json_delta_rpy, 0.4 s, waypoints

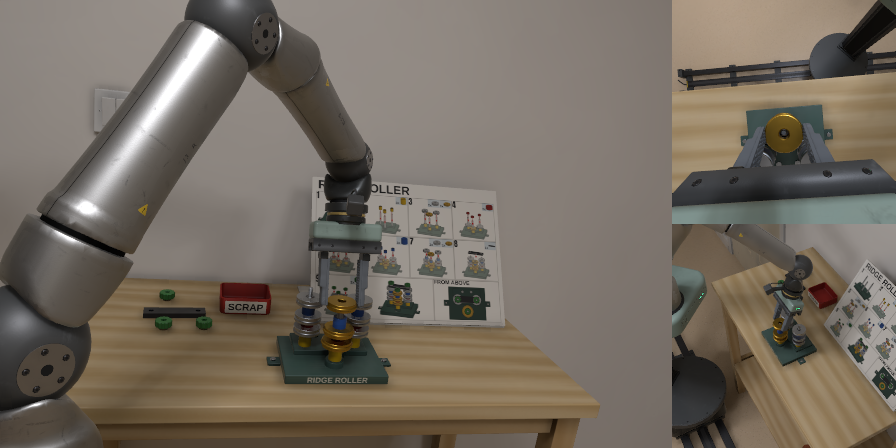R 530 -34 973, -21 -22 -95, -72 69 0, 49. Base. Camera -213 -494 1319, 81 53 -25, 57 -81 12

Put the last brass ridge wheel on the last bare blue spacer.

{"arm": {"position": {"x": 0.3, "y": -0.4, "z": -14.7}, "rotation": {"roll": 0.1, "pitch": -0.1, "yaw": 0.0}, "grip": 0.35}, "base": {"forward": 0.1, "left": 0.0, "turn_left": 0.0}}
